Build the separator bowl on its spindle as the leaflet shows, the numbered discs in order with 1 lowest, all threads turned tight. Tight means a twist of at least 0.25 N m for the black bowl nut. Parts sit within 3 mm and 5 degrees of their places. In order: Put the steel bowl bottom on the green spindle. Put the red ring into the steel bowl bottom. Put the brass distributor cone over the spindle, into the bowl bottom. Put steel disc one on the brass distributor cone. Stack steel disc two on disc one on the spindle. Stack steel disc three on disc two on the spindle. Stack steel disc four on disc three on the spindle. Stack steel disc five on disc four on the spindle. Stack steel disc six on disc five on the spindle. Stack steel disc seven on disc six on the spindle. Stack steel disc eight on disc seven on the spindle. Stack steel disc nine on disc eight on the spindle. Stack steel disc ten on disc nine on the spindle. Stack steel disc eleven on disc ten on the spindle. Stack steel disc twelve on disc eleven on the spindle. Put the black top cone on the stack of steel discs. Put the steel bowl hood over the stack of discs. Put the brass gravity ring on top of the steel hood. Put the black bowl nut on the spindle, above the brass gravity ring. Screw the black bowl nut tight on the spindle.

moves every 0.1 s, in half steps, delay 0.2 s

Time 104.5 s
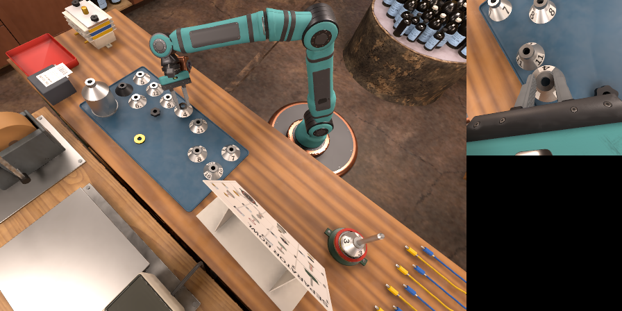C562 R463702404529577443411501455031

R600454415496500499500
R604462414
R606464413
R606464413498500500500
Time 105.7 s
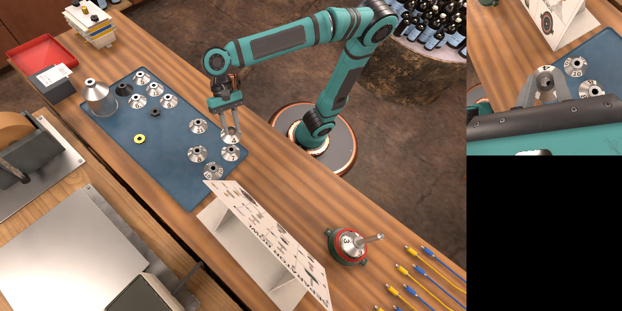C562 R513680362530575440410500455031

R605464412498500498500
R604464412
R605464412496498497500
R605464413
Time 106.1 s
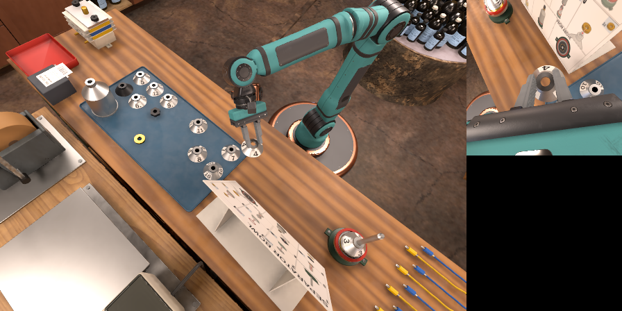C562 R530675347530574440410500456031

R603464413496500499500
R604464413
R604464413
R605464413
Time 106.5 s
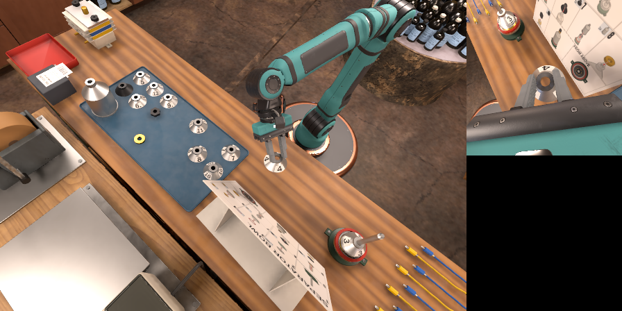C562 R548669332531573439411500455031

R605462413496500499500
R605462413
R603462412
R603464412
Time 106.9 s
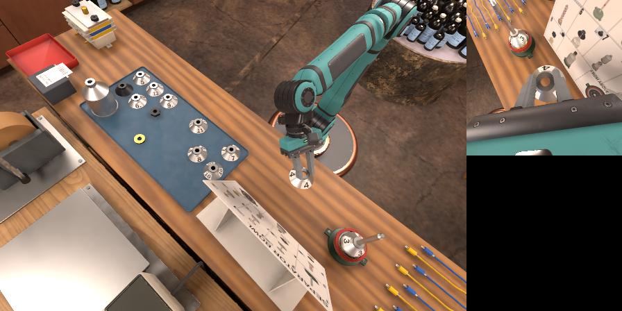C562 R566664317530573439410500456031

R603464412496498497500
R605464413
R605468413
R606472412
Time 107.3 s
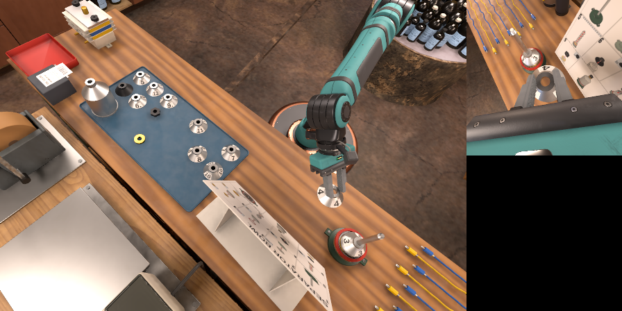C562 R583658301531572438410500456031

R606478412498500500500
R603486411
R590504423
R572520439
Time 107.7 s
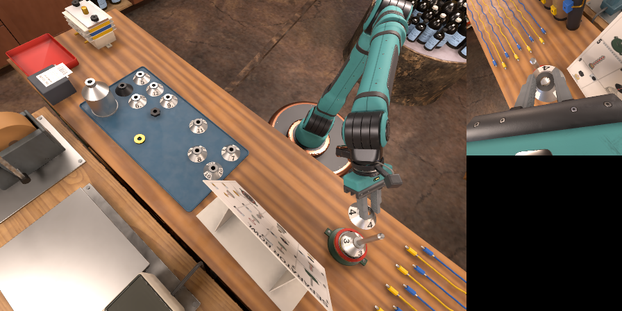C562 R601654286531572438410500455031

R547536463
R524538483
R509526496
R502512500
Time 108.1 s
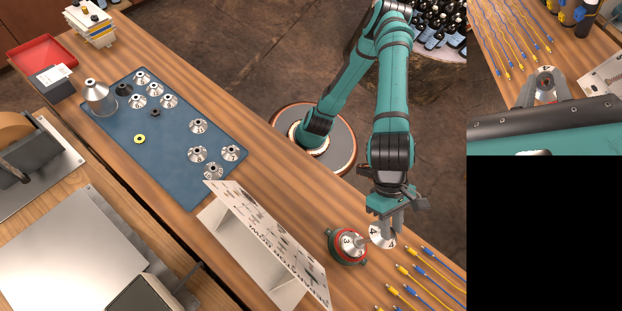C562 R613658276531571437411500455031

hold
hold
hold
hold
hold
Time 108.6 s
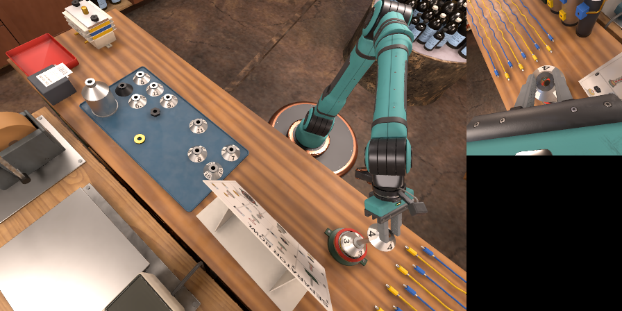C562 R614661276531571437411500455031

R499498506
hold
R499496506
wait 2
R500506502
R500516502
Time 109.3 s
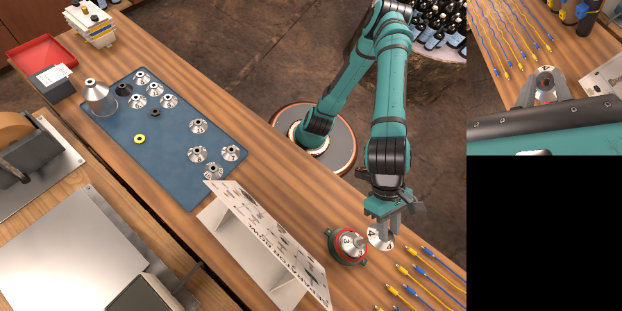C562 R613661276531571437411500455031

R500524502
R499522504
R499522506
R499520506
